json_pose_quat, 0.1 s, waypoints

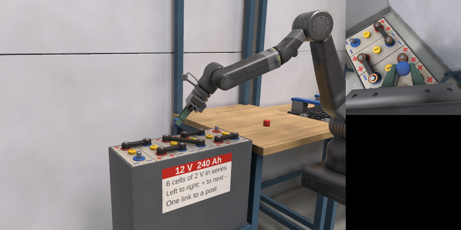R 399 588 961, 33 50 -80, 84 -55 0, 31. Base. Camera -478 1168 1236, 82 -52 -23, -53 -85 0
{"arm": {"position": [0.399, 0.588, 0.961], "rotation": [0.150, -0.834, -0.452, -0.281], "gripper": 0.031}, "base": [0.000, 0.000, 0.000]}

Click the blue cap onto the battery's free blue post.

{"arm": {"position": [0.387, 0.616, 0.961], "rotation": [0.155, -0.826, -0.466, -0.278], "gripper": 0.000}, "base": [0.000, 0.000, -0.001]}
